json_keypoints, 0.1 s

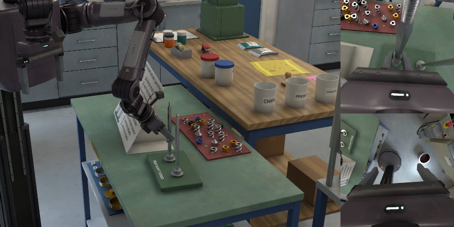R 396 -201 468, 0 0 -100, 0 -100 0, 110. L 458 301 125, 38 55 -74, 82 -57 0, 26. Base. Camera 1398 -1026 924, -53 75 -40, 82 58 0
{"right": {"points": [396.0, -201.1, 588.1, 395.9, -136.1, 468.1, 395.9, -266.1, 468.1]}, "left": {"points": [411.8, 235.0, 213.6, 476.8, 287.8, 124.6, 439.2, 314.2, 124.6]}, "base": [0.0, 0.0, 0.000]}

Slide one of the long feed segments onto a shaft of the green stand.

{"right": {"points": [396.1, -200.3, 588.1, 396.0, -135.4, 468.1, 396.1, -265.4, 468.1]}, "left": {"points": [411.9, 235.6, 180.7, 472.9, 290.9, 91.6, 443.4, 311.7, 91.5]}, "base": [0.1, 0.0, 0.000]}
